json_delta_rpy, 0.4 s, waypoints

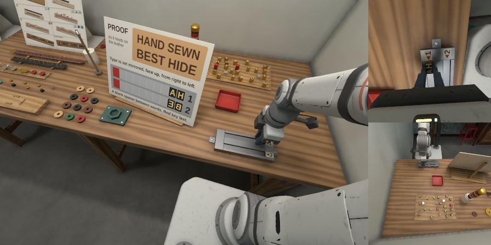R 329 -8 36, 0 0 -100, -100 -6 0, 17. Base. Camera -8 170 541, 54 16 -83, 29 -96 0

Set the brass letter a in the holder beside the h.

{"arm": {"position": {"x": 0.4, "y": -0.9, "z": -0.2}, "grip": 0.29}}
